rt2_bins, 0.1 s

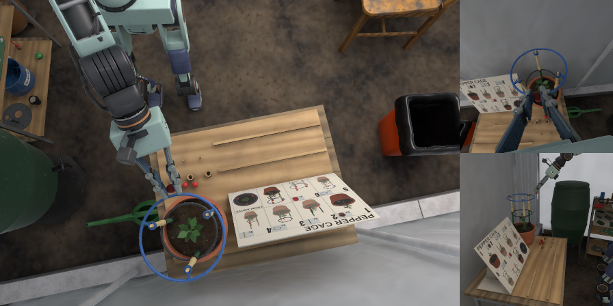R 648 195 434, 63 20 -75, 30 -95 0, 19. Base. Camera 688 327 1097, -17 0 -99, 3 100 0

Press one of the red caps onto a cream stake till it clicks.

0 146 132 132 129 127 126 255 128 128 128
